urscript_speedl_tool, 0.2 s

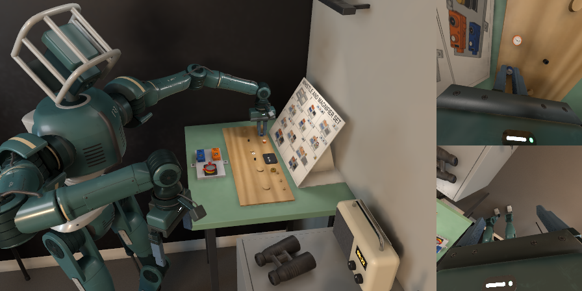R -127 644 609, 0 100 0, -43 0 -90, 110. L 164 877 1479, 0 100 0, -99 0 -10, 14. Base. Camera 904, -2 54 84, 100 4 0

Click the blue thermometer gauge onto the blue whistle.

speedl(in_tool([0.000, 0.000, 0.000, 0.00, 0.00, 0.00]), a=5) # right
rq_move(0) # right
speedl(in_tool([0.015, 0.032, -0.136, 0.00, 0.00, 0.00]), a=5) # left
rq_move(255) # left
set_base([0.000, 0.000, 0.00])
